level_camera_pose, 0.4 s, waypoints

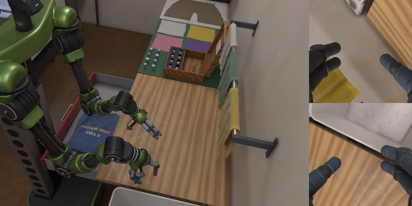R 56 1021 565, 31 94 -9, -92 28 -28, 55, tips 0 -36 145, 12 36 147, -12 36 146. L 99 1023 795, 75 47 -47, 0 71 71, 54, tips 0 36 146, 12 -35 146, -12 -35 146. Base. Camera 2128, 6 71 70, 100 -9 0
R514755391531594491408528472055t500500500i500500500m500500500 L525756449575547453500571571054t500500500i500500500m500500500 B500500500

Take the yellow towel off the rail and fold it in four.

R534731400533594491408530475055 L544731453561560448532542585055
